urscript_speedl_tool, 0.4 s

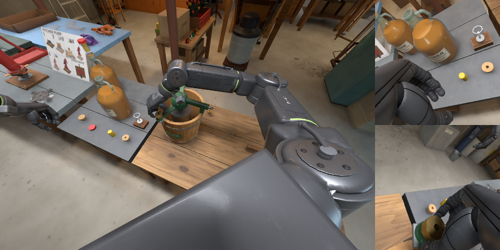R -123 420 333, 0 100 -1, -98 0 -20, 22, tips 12 14 105, 13 60 106, 5 38 58, -9 35 52, -18 34 47. L -491 378 253, 3 97 -23, 1 -23 -97, 23, tips 13 -21 105, 18 -56 106, 4 -57 106, -11 -57 103, -23 -59 92. Base. Camera 692, 0 83 56, 100 0 0

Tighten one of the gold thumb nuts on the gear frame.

speedl(in_tool([0.000, 0.000, 0.000, 0.00, 0.00, 0.00]), a=5) # right
rq_move(220) # right
set_thumb([-0.032, 0.023, 0.001]) # right
set_index([0.032, -0.021, -0.001]) # right
set_middle([0.000, 0.000, 0.000]) # right
set_ring([0.000, 0.000, 0.000]) # right
set_little([0.000, 0.000, 0.000]) # right
speedl(in_tool([0.000, -0.001, 0.000, 0.00, 0.00, 0.00]), a=5) # left
rq_move(183) # left
set_thumb([0.000, 0.000, 0.000]) # left
set_index([0.000, 0.000, 0.000]) # left
set_middle([0.000, 0.000, 0.000]) # left
set_ring([0.000, 0.000, 0.000]) # left
set_little([0.000, 0.000, 0.000]) # left
set_base([0.000, 0.000, 0.000])
